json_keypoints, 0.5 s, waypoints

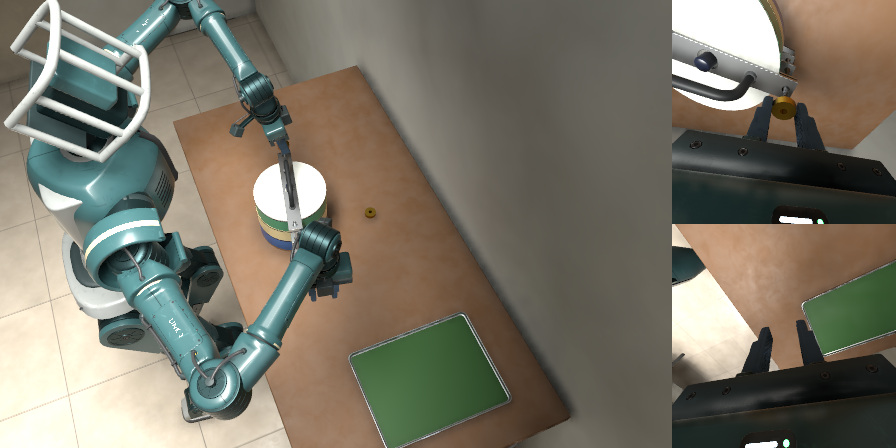R 366 -358 256, 0 0 -100, 97 -23 0, 32. L 432 88 203, 20 -1 -98, 6 100 0, 29. Base. Camera 184 -908 1435, 19 50 -85, 93 -38 -1
{"right": {"points": [365.4, -358.7, 376.4, 340.2, -352.6, 256.3, 390.8, -364.3, 256.4]}, "left": {"points": [407.1, 89.4, 320.3, 433.1, 112.6, 202.9, 430.1, 63.9, 202.7]}, "base": [0.0, 0.0, 0.000]}

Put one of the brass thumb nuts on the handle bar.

{"right": {"points": [365.2, -358.8, 376.4, 340.0, -352.7, 256.3, 390.6, -364.4, 256.4]}, "left": {"points": [407.0, 90.1, 309.2, 432.6, 99.1, 191.9, 431.5, 78.8, 191.8]}}
